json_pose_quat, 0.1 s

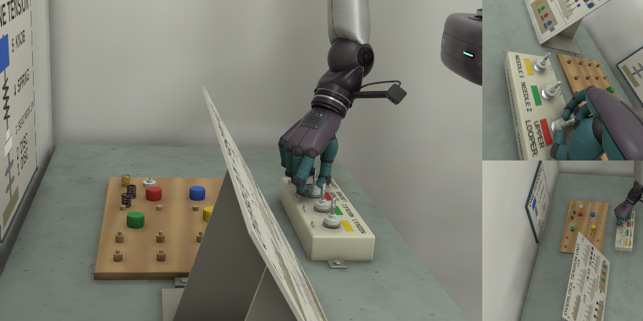R 346 -1 30, 0 0 -100, 64 77 0, 8, tips 18 31 107, 19 62 108, 7 45 63, -10 42 56, -22 42 51. Base. Camera 511 1062 423, -4 -95 -30, -100 3 5
{"arm": {"position": [0.346, -0.001, 0.030], "rotation": [0.000, 0.338, 0.941, 0.002], "gripper": 0.008, "thumb": [0.018, 0.031, 0.107], "index": [0.019, 0.062, 0.108], "middle": [0.007, 0.045, 0.063], "ring": [-0.010, 0.042, 0.056], "little": [-0.022, 0.042, 0.051]}, "base": [0.000, 0.000, 0.000]}

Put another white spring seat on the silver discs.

{"arm": {"position": [0.346, -0.001, 0.029], "gripper": 0.009, "thumb": [0.018, 0.029, 0.107], "index": [0.019, 0.064, 0.108], "ring": [-0.010, 0.041, 0.057], "little": [-0.021, 0.041, 0.051]}}
